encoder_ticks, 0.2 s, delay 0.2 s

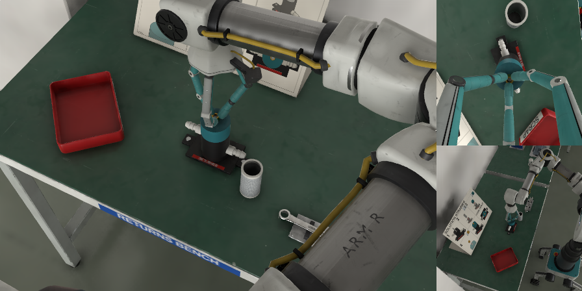R joints 112 24 -103 112 102 -79 -47, 532 5 124, 0 0 -100, -66 75 0, 8, tips 0 -10 199, 10 5 199, -9 5 199. Torso joints 288. Base. Camera 39 -253 845, 50 26 -83, 45 -89 0
3322,2325,881,3319,3210,1144,1517,8,0,-10,199,10,5,199,-9,5,199,288,0,0,2048

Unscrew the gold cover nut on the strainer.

3286,2331,921,3321,3188,1108,855,0,0,1,195,-3,-3,194,6,-1,193,288,0,0,2048
